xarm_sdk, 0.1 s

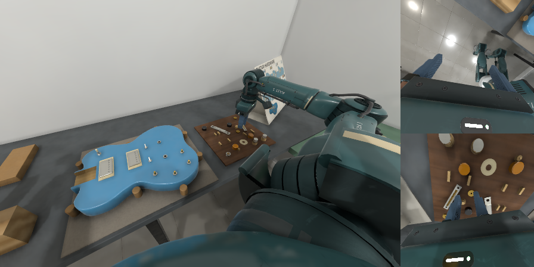R 339 -566 48, 1 1 -100, -16 99 1, 29. L 279 369 339, 0 0 -100, 0 -100 0, 110. Base. Head -43 39. Camera 91 -59 420, 56 -53 -63, -69 -73 0
right.set_servo_cartesian([339.0, -566.2, 48.3, 179.7, 0.6, -171.1])
right.set_gripper_position(225)
left.set_servo_cartesian([279.2, 368.9, 338.9, -180.0, 0.0, 0.0])
left.set_gripper_position(850)
base.move(0.0, 0.0, 0.0)
head.move(-43.4, 39.1)

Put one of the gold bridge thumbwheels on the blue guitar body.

right.set_servo_cartesian([343.1, -560.1, 36.5, 179.7, 0.6, -171.0])
left.set_servo_cartesian([279.3, 368.9, 338.8, -180.0, 0.0, 0.0])
base.move(-0.2, 0.2, 0.0)
